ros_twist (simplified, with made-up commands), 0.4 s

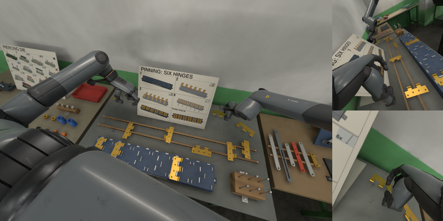R 635 -97 66, -2 7 -100, 100 4 -2, 6, tips 17 31 108, 25 62 109, 6 44 75, -13 40 67. L 399 379 178, -21 -6 -98, -36 93 2, 30, tips 17 -15 108, 27 -78 109, 6 -44 75, -13 -40 67. Base. Head 26 54. Camera 116 32 675, 53 26 -81, 44 -90 0

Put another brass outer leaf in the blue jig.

right_twist: {linear: {x: 0.056, y: -0.020, z: -0.045}, angular: {x: 0.00, y: 0.00, z: -0.23}}
right_gripper: {position: 0.006}
right_thumb: {thumb_x: 0.000, thumb_y: 0.000, thumb_z: 0.000}
right_index: {index_x: 0.000, index_y: 0.000, index_z: 0.000}
right_middle: {middle_x: 0.000, middle_y: 0.000, middle_z: 0.000}
right_ring: {ring_x: 0.000, ring_y: 0.000, ring_z: 0.000}
left_twist: {linear: {x: 0.000, y: 0.000, z: 0.000}, angular: {x: 0.00, y: 0.00, z: 0.00}}
left_gripper: {position: 0.030}
left_thumb: {thumb_x: 0.000, thumb_y: 0.000, thumb_z: 0.000}
left_index: {index_x: 0.000, index_y: 0.000, index_z: 0.000}
left_middle: {middle_x: 0.000, middle_y: 0.000, middle_z: 0.000}
left_ring: {ring_x: 0.000, ring_y: 0.000, ring_z: 0.000}
cmd_vel: {linear: {x: 0.000, y: 0.000}, angular: {z: 0.000}}
head: {pan: 0.00, tilt: 0.00}
